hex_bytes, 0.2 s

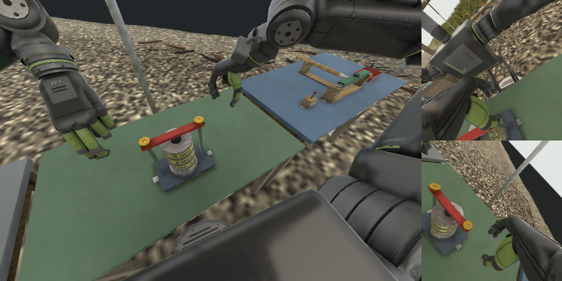R 40 253 357, 0 100 0, -73 0 68, 48, tips 15 15 124, 24 78 125, 6 79 125, -10 40 66, -21 39 59. L -252 251 191, 0 100 1, -53 -1 85, 48, tips 15 -15 124, 24 -78 125, 6 -78 125, -10 -40 66, -22 -39 59. Base. Head -22 52. Camera 1291, 0 79 62, 100 0 0

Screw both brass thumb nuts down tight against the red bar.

7AB7DF7E18008008007EA80080080080080080080080080080080080080080080085A7FA7E17FC7F78007F7800800800800800800800800800800800800800800800800800800800800
